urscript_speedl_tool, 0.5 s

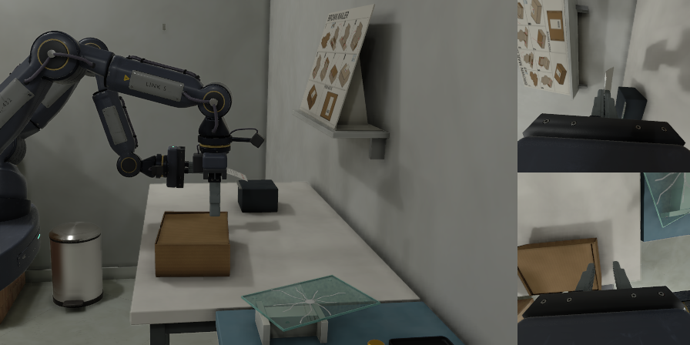R -83 333 1126, 1 100 0, 7 0 -100, 34. L -129 345 1557, 99 4 11, -4 100 0, 0. Base. Camera 496, 1 22 98, 100 -3 0

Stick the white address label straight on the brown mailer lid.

speedl(in_tool([0.000, 0.001, 0.000, 0.00, 0.00, 0.00]), a=5) # right
rq_move(177) # right
speedl(in_tool([0.211, 0.003, -0.069, -0.08, 0.03, 0.00]), a=5) # left
rq_move(254) # left
set_base([0.000, 0.000, 0.000])
